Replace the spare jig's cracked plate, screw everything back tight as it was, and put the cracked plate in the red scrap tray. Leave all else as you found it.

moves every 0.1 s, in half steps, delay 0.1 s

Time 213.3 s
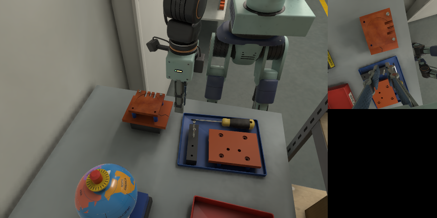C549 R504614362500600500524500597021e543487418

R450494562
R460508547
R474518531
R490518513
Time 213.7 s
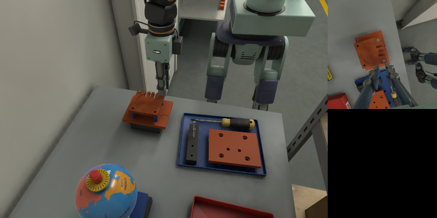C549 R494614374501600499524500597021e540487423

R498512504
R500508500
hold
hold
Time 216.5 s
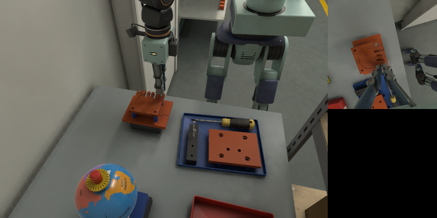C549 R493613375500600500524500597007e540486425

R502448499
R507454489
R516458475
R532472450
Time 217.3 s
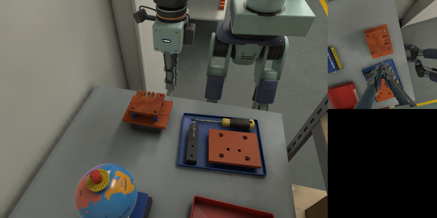C549 R504600357500600501524499597007e547485417

R549540420e500532452
R544550430e496536452
R535558441
R523558461
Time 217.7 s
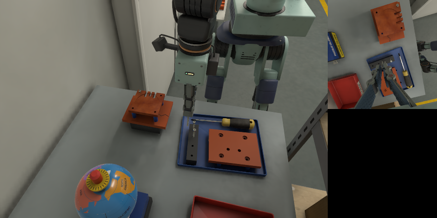C549 R514610341500600501524499597007e547494405

R512550480
R505532493
R502518499
hold
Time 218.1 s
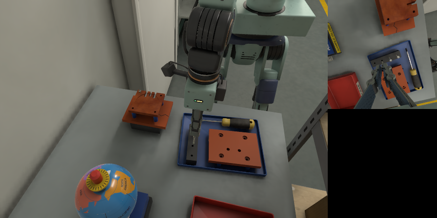C549 R517619337500600500524500597007e546498401

hold
hold
hold
hold
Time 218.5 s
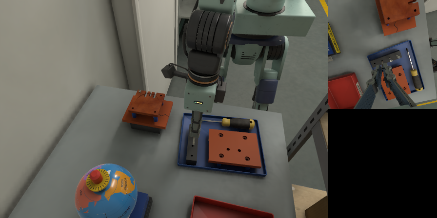C549 R517619337500600500524500597007e546498401

R497506500
R497510500
R497510500
R497508500
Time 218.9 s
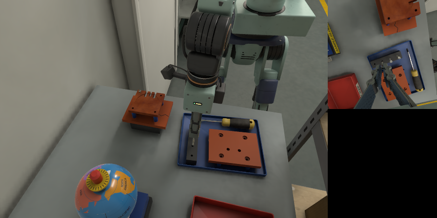C549 R516621337500600500524500597007e546499401

R500508500
R500506500
hold
hold
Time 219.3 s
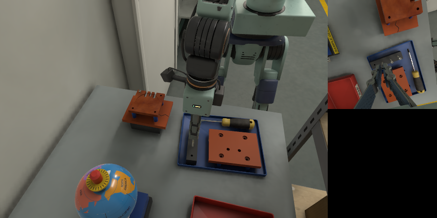C549 R516622337500600500524500597007e546499400

R500506500
R500514500
R500520500
R500520500
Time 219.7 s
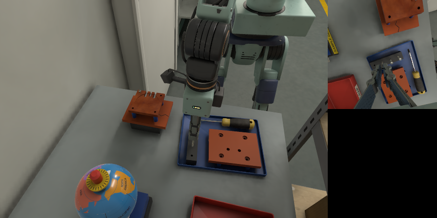C549 R516624337500600500524500597007e545501400

R500516500
R500510500
R500506500
R500504500500500500510
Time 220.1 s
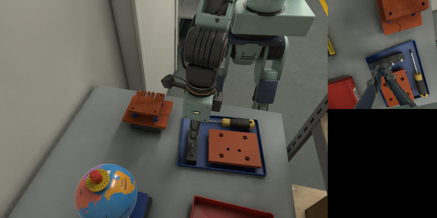C549 R516627337500600500524500597007e545502399

hold
R500500500
hold
R500498500
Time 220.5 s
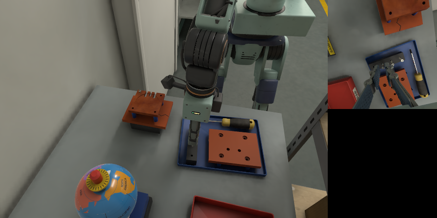C549 R516628337500600500524500597017e545502399

R500490500
R497482502
R487468516500500500503
R470456534
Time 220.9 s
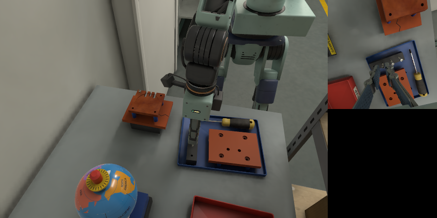C549 R516625337500600500524500597017e545500401

R449454555
R432458569e476472557
R425466580500500500500e473478560
R420472583e475482555
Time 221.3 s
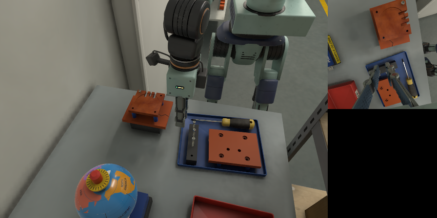C549 R504615350500600500524500597020e541493412

R422480585e476488550
R422486582e473492547
R425494580e471500541
R429502574e472506535
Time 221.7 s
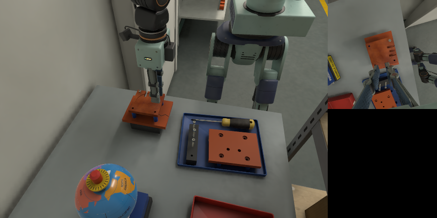C549 R487611368500600499524501597020e535491423

R446516558e475512523
R467526536e480514511
R482522516e487512503
R495514504
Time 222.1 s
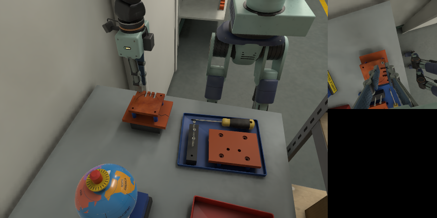C549 R476615379501600500524500597020e530494426

hold
hold
hold
R499508498
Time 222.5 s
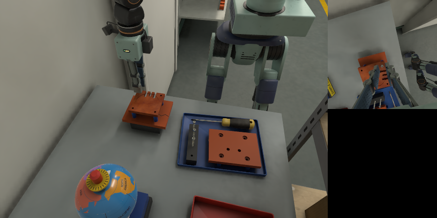C549 R476616379500600500524500597020e530494426

R499516498
R499518498
R500514500
R500508500
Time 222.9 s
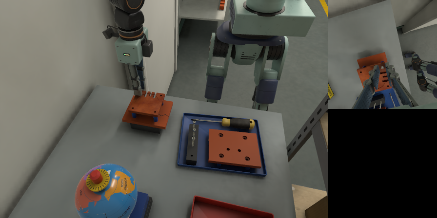C549 R476619379500600500524500597020e529496425

R500504500
hold
R500500500500500500479
hold
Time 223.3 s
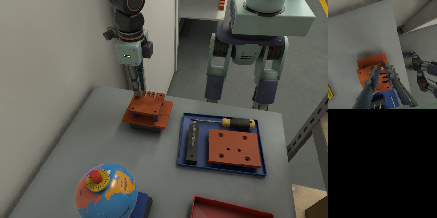C549 R476620379500600500524500597018e529496425

hold
hold
hold
hold
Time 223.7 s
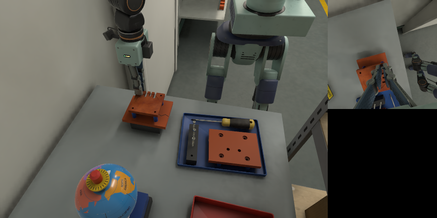C549 R476620379500600500524500597007e529496425

R500494500
R500480500
R500464500
R500452500
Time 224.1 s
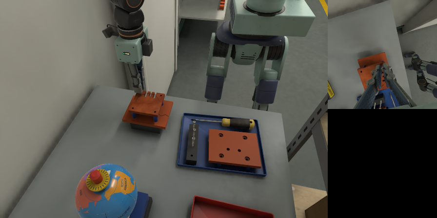C549 R476615379500600500524500597007e530494426

R500448500
R501450502
R507454492
R518458478
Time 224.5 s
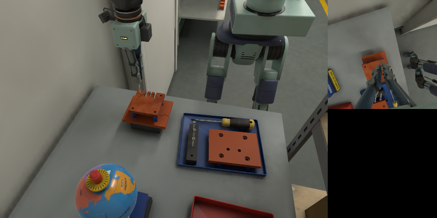C549 R476604379500600499524501597007e534490428

R535468454
R554476429
R564486416e522498467
R567496414e518504465
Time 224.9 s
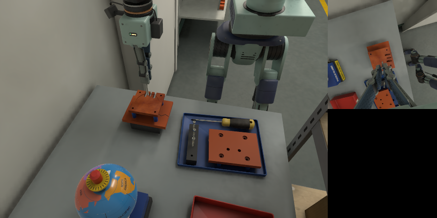C549 R487599365500600500524500597007e540488422

R569506413
R572512410
R567520414
R565530418
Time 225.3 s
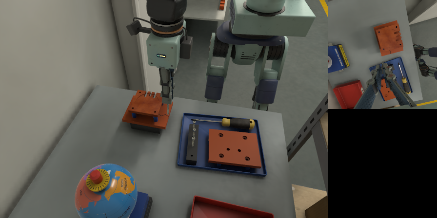C549 R502601346500600501524499597007e544491412

R562540420
R555554428
R543562445
R525562467
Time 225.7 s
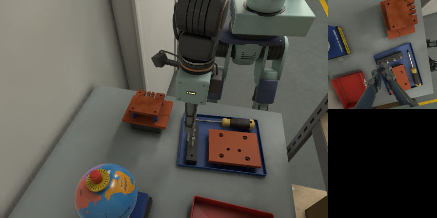C549 R514613330500600501524499597007e546500400

R509546485
R502526496
R501510502
hold
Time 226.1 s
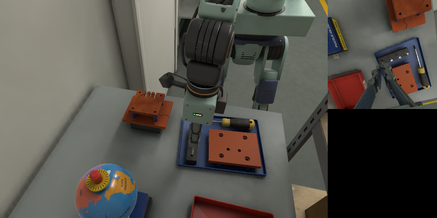C549 R516619329500600500524500597007e546503397

hold
hold
R497506500
R496510498
R496510498
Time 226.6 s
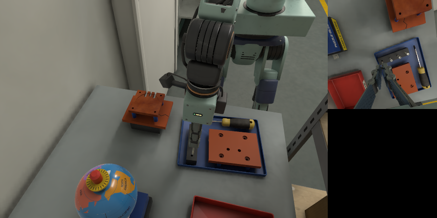C549 R515620329500600500524500597007e546504396

R498508501e491504502
R501508502
R500506500
hold
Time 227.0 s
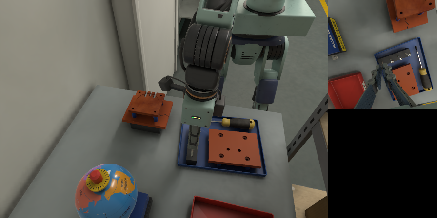C549 R515622329500600500524500597007e544505396

R500502500
hold
hold
R500506500
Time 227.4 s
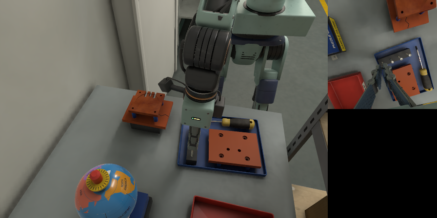C549 R515622329500600500524500597007e544505396

R500512500
R500518500
R500520500
R500516500
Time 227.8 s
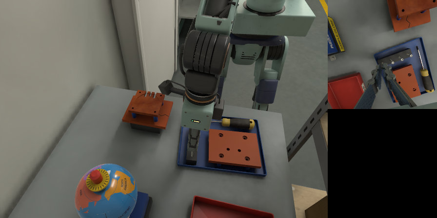C549 R515625329500600500524500597007e544507395

R500510500
R500506500
R500504500500500500510
hold
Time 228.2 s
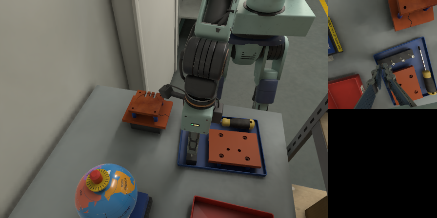C549 R515628329500600500524500597007e544507395

hold
hold
R500500500
R500490500
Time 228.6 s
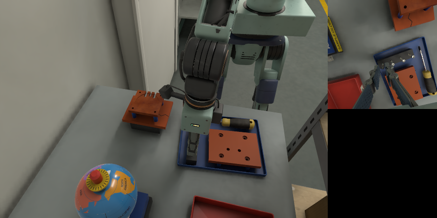C549 R515628329500600500524500597017e544507395

R500480503500500500540
R490468513500500500540
R477460529500500500540
R459458548500500500540
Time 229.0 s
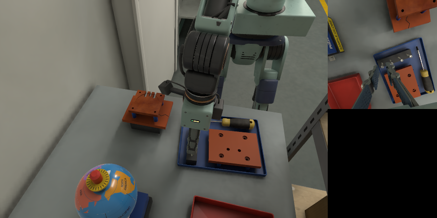C549 R513622331500600500524500597035e544503398

R447464568500500500540
R438470577500500500540
R435478579500500500540
R437486578e473486550
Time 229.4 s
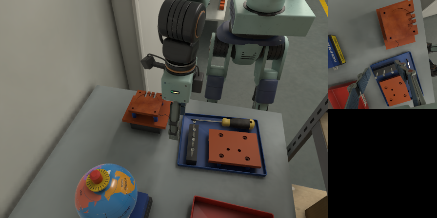C549 R501615346500600499524501597091e540496410

R435492579e472490548
R437500578e474496541
R444508567e475502533
R462520548
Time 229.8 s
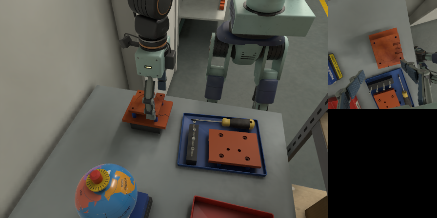C549 R487614363500600499524501597110e534495419

R477528529
R488524514
R497514505
R500506500
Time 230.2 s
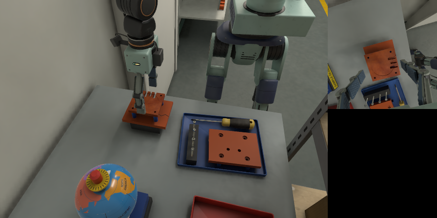C549 R483619368500600499524501597110e531496420

hold
R500500500
hold
hold
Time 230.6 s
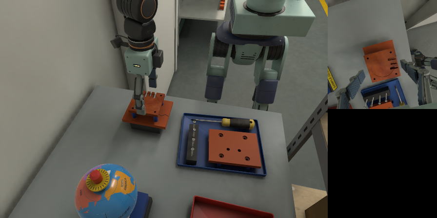C549 R483619368500600500524500597110e531497420

hold
hold
hold
hold
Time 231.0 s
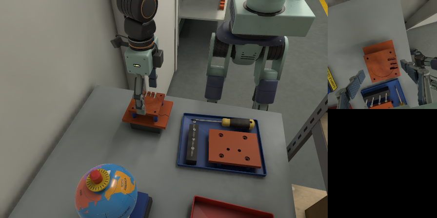C549 R483619368500600500524501597110e531497420

R497510500
R496518501
R496520501
R498516501
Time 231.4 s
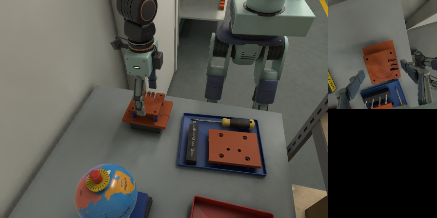C549 R482622368500600500524500597110e530498419

R500512500
hold
hold
R500498500500500500470
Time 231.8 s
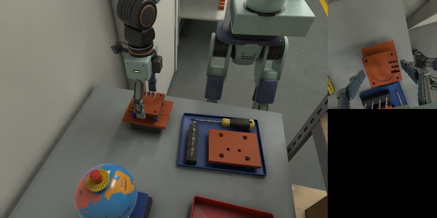C549 R482624368500600500524500597110e530499419

hold
R500500500
hold
hold
